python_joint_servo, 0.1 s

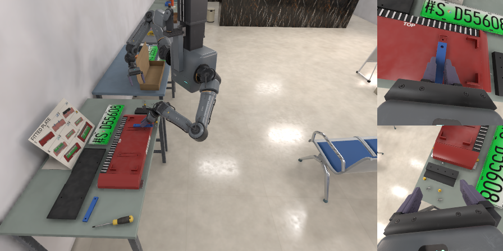R joints 23 126 -61 130 -24 42 -146, 241 -402 207, 10 64 -77, 99 -15 0, 94. L joints 49 35 -79 125 -39 -59 -86, 412 -23 110, 56 -43 -71, -62 -79 -1, 23. Torso joints 466. Base. Camera 855 1093 1100, -46 -60 -66, -80 60 1
right.servo_j([0.409, 2.204, -1.072, 2.263, -0.412, 0.740, -2.544])
right.gripper.move(0.094)
left.servo_j([0.848, 0.612, -1.382, 2.181, -0.674, -1.035, -1.497])
left.gripper.move(0.023)
torso.move(0.466)
base.move(0.000, 0.000, 0.000)

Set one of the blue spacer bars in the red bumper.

right.servo_j([0.409, 2.204, -1.073, 2.263, -0.411, 0.740, -2.544])
left.servo_j([0.848, 0.606, -1.391, 2.174, -0.657, -1.031, -1.515])
left.gripper.move(0.000)
